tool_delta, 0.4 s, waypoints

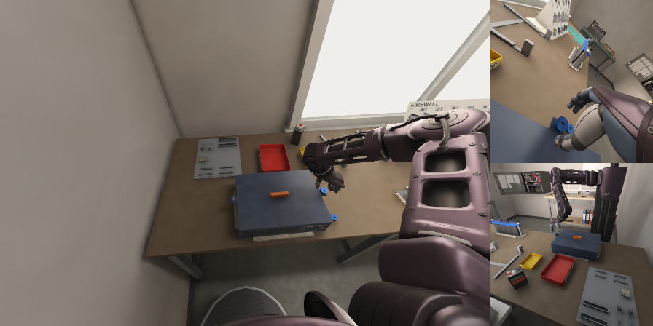R 308 541 362, 0 100 0, 100 -1 -8, 48, tips 13 9 104, 20 69 105, 5 70 105, -8 34 55, -18 33 50. Base. Head -12 48. Camera 662, 0 74 67, 100 0 0

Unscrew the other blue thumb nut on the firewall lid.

R500500502500500500492t500506500i500495500m500495500r500500500l500500500 B500500500
